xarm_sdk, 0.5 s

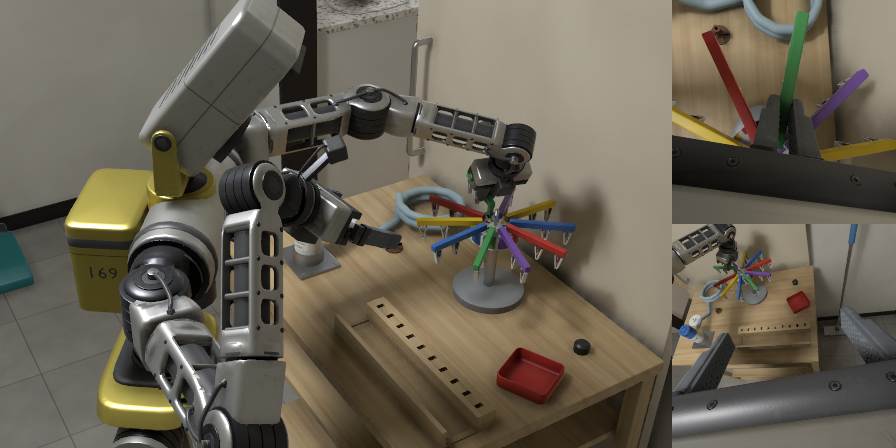R 320 -152 546, 58 60 -55, 70 -72 -5, 110. L 547 477 208, -17 50 -85, 94 33 0, 11. Base. Camera 368 -1201 1236, -6 83 -55, 100 8 1
right.set_servo_cartesian([319.6, -151.9, 546.3, -174.8, -56.7, 39.8])
right.set_gripper_position(850)
left.set_servo_cartesian([547.5, 477.1, 208.1, -179.9, -31.9, 109.2])
left.set_gripper_position(83)
base.move(0.0, 0.0, 0.0)

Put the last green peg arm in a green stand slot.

left.set_servo_cartesian([547.0, 477.3, 194.8, -180.0, -31.9, 109.2])
left.set_gripper_position(0)
base.move(-0.2, -0.1, 0.0)
